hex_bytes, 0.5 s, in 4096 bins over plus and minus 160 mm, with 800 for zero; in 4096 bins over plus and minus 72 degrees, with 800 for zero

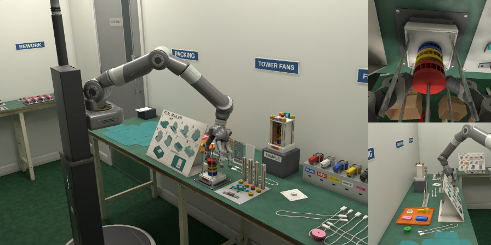R 114 755 1732, -25 95 -20, 64 0 -77, 43, tips 0 -36 176, 30 95 176, 0 31 178, -30 95 176. Base. Camera 881, -1 31 95, 100 4 0

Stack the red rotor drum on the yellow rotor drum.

8107F3824800800800B3F80076381B8008008008008E0837800800800800800800
